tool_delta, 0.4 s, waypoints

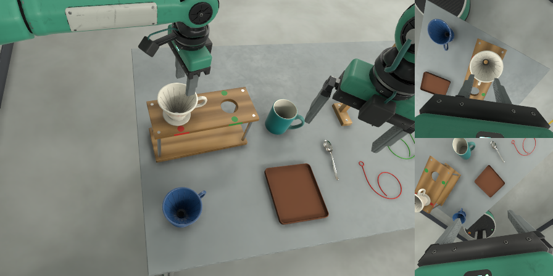R 284 385 265, 0 100 0, 91 0 -42, 110. L 13 505 449, -1 100 0, -45 -1 89, 45. Camera 786, 11 85 51, 99 -12 0

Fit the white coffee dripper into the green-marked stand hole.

R500501500 L446497534499500521497
